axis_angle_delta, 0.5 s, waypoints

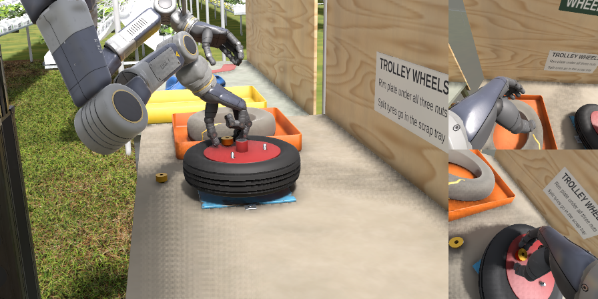R 418 -23 107, 0 -1 -100, 94 34 0, 36, tips 15 21 124, 24 72 125, 7 72 125, -10 40 64, -22 39 58. L 459 311 241, 23 -64 -73, -96 -27 -6, 65, tips 15 -7 124, 21 -87 125, 4 -87 126, -13 -87 122, -28 -89 109. Base. Camera 290 -1254 457, 9 95 -29, 99 -11 -3

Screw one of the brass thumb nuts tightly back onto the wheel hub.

right position: 0.1 0.0 0.2; rotation: 0.00 0.01 1.00 54.5; gripper: 3.6; thumb: 0.0 0.0 0.0; index: 0.0 0.0 0.0; middle: 0.0 0.0 0.0; ring: 0.0 0.0 0.2; little: 0.0 0.0 0.2
left position: 0.1 0.0 0.0; rotation: 0.78 0.62 0.08 0.1; gripper: 6.5; thumb: 0.0 0.0 0.0; index: 0.0 -0.1 0.0; middle: 0.0 -0.1 0.0; ring: 0.0 0.0 0.0
base: 0.0 0.0 0.0
